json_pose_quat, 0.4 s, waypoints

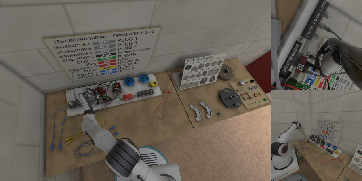R 736 425 112, 86 -48 -17, 50 87 4, 0, tips 21 51 154, 26 82 157, 9 64 88, -14 61 79, -31 59 72. Base. Camera 300 244 989, 42 -14 -89, -9 -99 11
{"arm": {"position": [0.736, 0.425, 0.112], "rotation": [0.624, 0.208, 0.737, -0.152], "gripper": 0.000, "thumb": [0.021, 0.051, 0.154], "index": [0.026, 0.082, 0.157], "middle": [0.009, 0.064, 0.088], "ring": [-0.014, 0.061, 0.079], "little": [-0.031, 0.059, 0.072]}, "base": [0.000, 0.000, 0.000]}

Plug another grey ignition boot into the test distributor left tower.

{"arm": {"position": [0.718, 0.436, 0.119], "rotation": [0.548, 0.225, 0.794, -0.133], "gripper": 0.009, "thumb": [0.023, 0.045, 0.154], "index": [0.025, 0.089, 0.156], "middle": [0.009, 0.063, 0.095], "ring": [-0.014, 0.060, 0.081], "little": [-0.031, 0.058, 0.074]}}
